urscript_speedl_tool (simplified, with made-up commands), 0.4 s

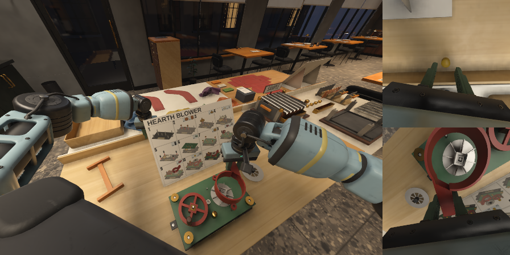R 160 435 270, 0 100 1, -100 0 -8, 28. L -233 512 524, 0 100 0, -98 0 -18, 40. Base. Camera 563, 0 65 76, 100 0 0

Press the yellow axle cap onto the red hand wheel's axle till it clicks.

right: speedl(in_tool([-0.014, 0.076, 0.003, 0.00, 0.01, -0.67]), a=5)
right: rq_move(255)
left: speedl(in_tool([0.000, 0.000, 0.000, 0.00, 0.00, 0.00]), a=5)
left: rq_move(161)
set_base([0.000, 0.000, 0.000])
